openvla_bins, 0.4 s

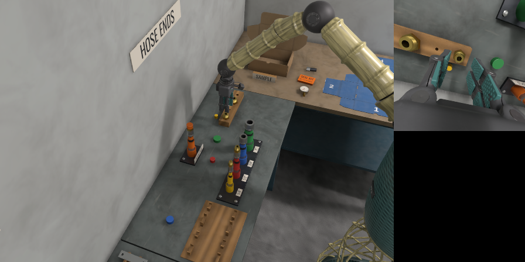R 148 -130 1873, 4 70 72, -39 67 -63, 44. Base. Camera 1388, -4 -69 -72

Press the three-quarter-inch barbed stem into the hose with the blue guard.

129 150 152 128 128 128 100 128 128 128
